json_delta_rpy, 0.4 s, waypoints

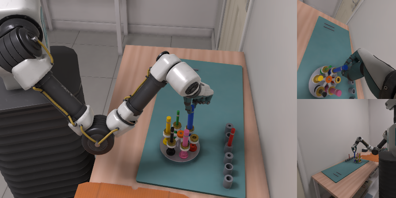R 509 -251 193, -1 -1 -100, 76 65 -1, 7, tips 15 30 124, 16 59 126, 7 45 62, -10 43 56, -22 41 51. Base. Camera 191 -969 970, 16 70 -69, 97 -23 0

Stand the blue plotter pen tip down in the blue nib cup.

{"arm": {"position": {"x": 1.2, "y": 0.0, "z": -10.7}, "rotation": {"roll": -0.9, "pitch": 1.1, "yaw": 0.0}, "grip": 0.00, "thumb": {"thumb_x": 1.3, "thumb_y": 13.8, "thumb_z": -3.3}, "index": {"index_x": 2.0, "index_y": -14.0, "index_z": -4.7}, "middle": {"middle_x": 0.0, "middle_y": 0.0, "middle_z": -0.1}, "ring": {"ring_x": -0.1, "ring_y": 0.3, "ring_z": -0.3}, "little": {"little_x": 0.8, "little_y": -1.0, "little_z": 0.9}}, "base": {"forward": 0.1, "left": 0.8, "turn_left": 0.0}}
